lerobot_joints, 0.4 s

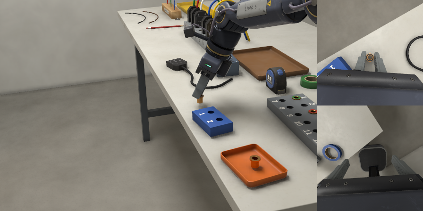R joints -38 35 -3 83 -15 75 40, 445 11 269, 0 0 -100, 0 -100 0, 110. L joints 44 64 -12 29 -22 56 50, 488 760 43, 1 41 -91, 100 -2 0, 21. Torso joints 524. Camera -483 474 488, 83 35 -43, 36 -93 -6
{"right_j1.pos": -37.7, "right_j2.pos": 34.9, "right_j3.pos": -3.3, "right_j4.pos": 82.6, "right_j5.pos": -15.0, "right_j6.pos": 74.7, "right_j7.pos": 40.2, "right_grip.pos": 100, "left_j1.pos": 43.5, "left_j2.pos": 64.1, "left_j3.pos": -12.2, "left_j4.pos": 28.7, "left_j5.pos": -21.7, "left_j6.pos": 55.7, "left_j7.pos": 50.3, "left_grip.pos": 19, "t1.pos": 523.6}

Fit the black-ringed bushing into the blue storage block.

{"right_j1.pos": -37.7, "right_j2.pos": 34.9, "right_j3.pos": -3.3, "right_j4.pos": 82.6, "right_j5.pos": -15.0, "right_j6.pos": 74.7, "right_j7.pos": 40.2, "right_grip.pos": 100, "left_j1.pos": 40.4, "left_j2.pos": 49.4, "left_j3.pos": -14.7, "left_j4.pos": 52.2, "left_j5.pos": -23.5, "left_j6.pos": 47.4, "left_j7.pos": 53.2, "left_grip.pos": 0, "t1.pos": 523.6}
